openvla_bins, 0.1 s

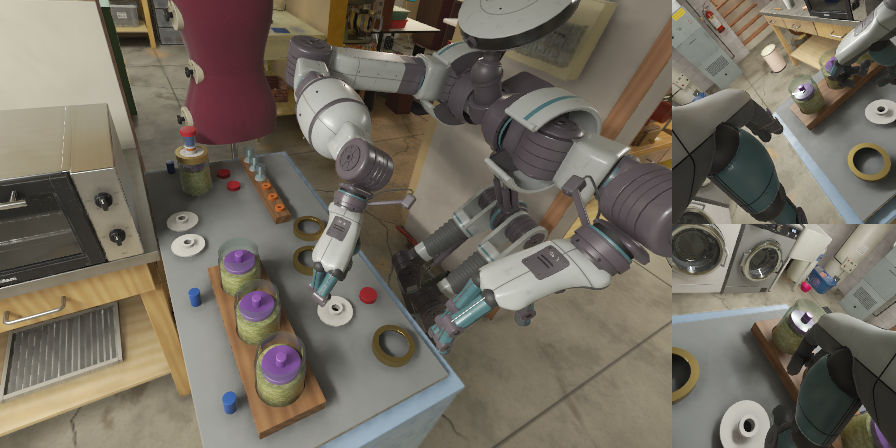R -8 129 706, -12 76 64, -47 52 -71, 26, tips 24 26 134, 25 90 135, 9 55 92. L 216 148 515, -11 75 65, 96 -10 27, 119, tips 22 14 152, 30 -130 154, 6 -130 154. Camera 673, 11 -76 -64

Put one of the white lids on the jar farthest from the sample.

129 132 135 128 128 128 57 128 128 128 128 128 128 128 128 128 128 128 128 128 128 128 255 128 128 128 128 128 128 128 128 128
